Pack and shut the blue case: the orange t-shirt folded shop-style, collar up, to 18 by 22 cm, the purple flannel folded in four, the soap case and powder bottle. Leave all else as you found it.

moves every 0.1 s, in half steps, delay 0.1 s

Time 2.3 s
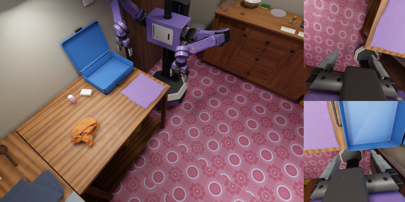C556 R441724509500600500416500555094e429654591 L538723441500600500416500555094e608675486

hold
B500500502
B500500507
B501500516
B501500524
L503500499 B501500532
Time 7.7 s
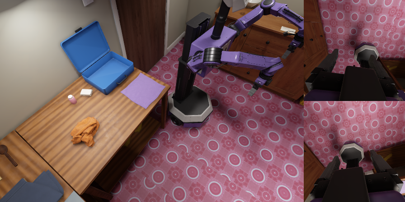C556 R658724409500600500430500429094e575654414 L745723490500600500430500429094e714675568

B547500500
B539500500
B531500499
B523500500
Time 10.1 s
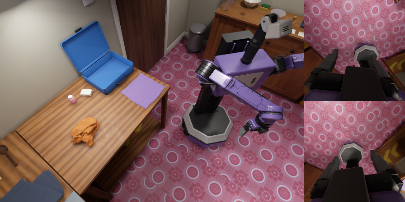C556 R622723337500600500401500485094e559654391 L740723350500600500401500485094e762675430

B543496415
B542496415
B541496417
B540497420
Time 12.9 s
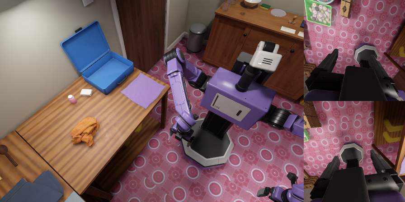C556 R530723331500600500420500560094e523654413 L622723257500600500420500560094e695675297

B532500507
B540501508
B548501508
B555501507
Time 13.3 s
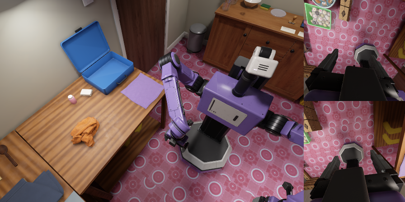C556 R522723322500600500420500560094e515654404 L613723247500600500420500560094e686675287

B560501506
B565502506
B569502505
B572502502
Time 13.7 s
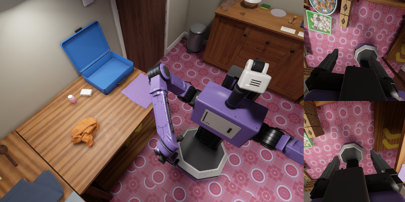C556 R507723301500600500420500559094e500654383 L600723227500600500420500559094e673675268

B573502500
B573501500
B573501498
B571501498
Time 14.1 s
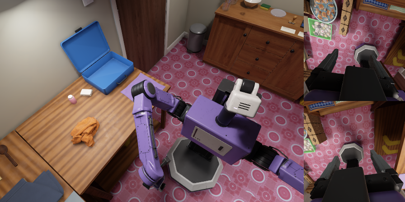C556 R490724276500600500419500559094e482654358 L583723203500600500419500559094e656675244

B568501499
B564501499
B559501498
B553501498
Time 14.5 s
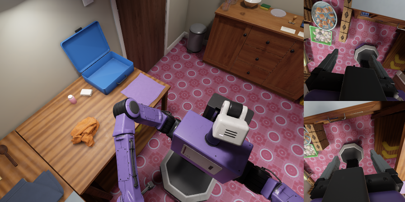C556 R473724252500600500419500559094e465654335 L566723179500600500419500559094e639675221

B546501498
B539501498
B531501498
B522501498
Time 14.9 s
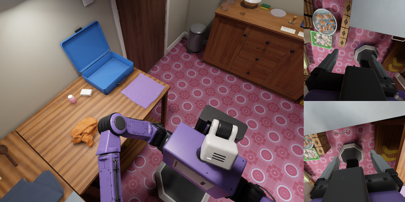C556 R461724236500600500419500559094e454654319 L554723163500600500419500559094e627675205

B513501498
B505501498
B502501496
B502501491
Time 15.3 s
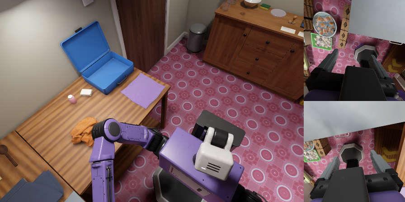C556 R457724232500600500420500559094e450654314 L549723158500600500419500559094e622675199

B504501483
B505500475
B507500467
L497500501 B509500460
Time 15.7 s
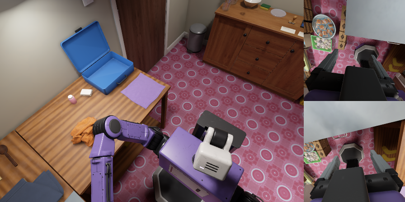C556 R453723235500600500422500563094e450654318 L542723157500600500422500563094e617675195

R499500504 B510500453
L496500501 B511500446
B513500440
B514500434
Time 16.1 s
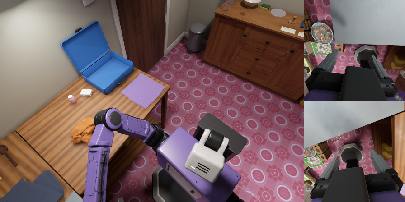C556 R443723245500600500431500572094e450654328 L521723157500600500431500572094e600675185

B515500429
B516499424
B518499419
L497500501 B518499415
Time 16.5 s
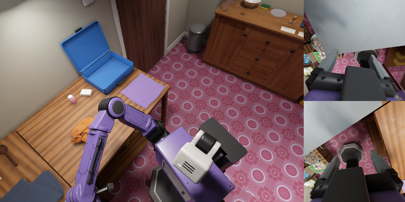C556 R429723263500600500446500584094e452654343 L489723161500600500446500584094e572675174

R497500501 L497500501 B518499412
B519499409
B520499408
B520499407
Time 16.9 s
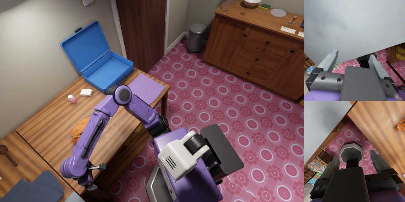C556 R418723288500600500467500594094e459654360 L452723175500600500467500594094e535675168

R499500502 B520498405
B520498405
B519498407
B519498410
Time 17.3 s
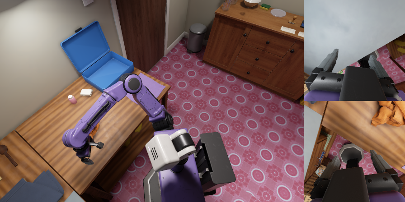C556 R412723317500600500492500600094e470654377 L416723199500600500492500600094e495675171

B519498412
B519498415
B517498419
B516499423
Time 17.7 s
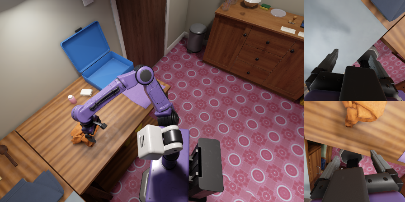C556 R414723346500600500517500599094e485654389 L389723230500600500517500599094e459675183

B516499428
B515499433
R499500497 B514499438
L501500498 B512499444
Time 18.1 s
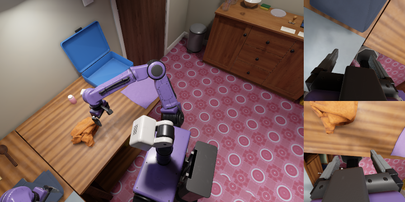C556 R422723369500600500537500593094e500654396 L373723261500600500537500593094e431675201

B511499451
B509499458
B508499465
B506499472
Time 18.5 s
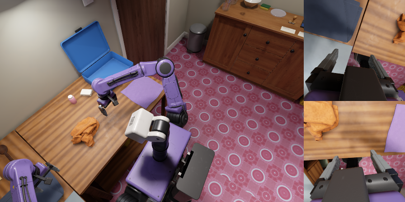C556 R429723384500600500550500586094e511654400 L366723284500600500550500586094e414675216

L501500498 B505499480
R501500498 B503499487
R499498497 L501500496
hold
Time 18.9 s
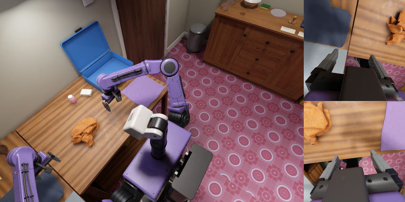C556 R434724390500600500556500583094e516654401 L364723295500600500556500583094e408675224

hold
hold
hold
hold
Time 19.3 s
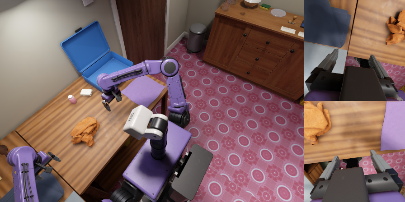C556 R434723390500600500556500583094e516654400 L364723295500600500556500583094e407675224

hold
L507508515 B500500500
L515518535500500500495
L527532562
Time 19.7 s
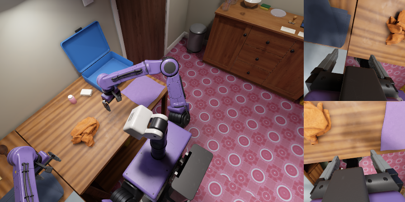C556 R433723390500600500556500583094e516654400 L364724296500600500556500583092e407675224

L536542585500500500497
L542548597e479484565
L547552603500498500497e479486573
L548554606e479490579
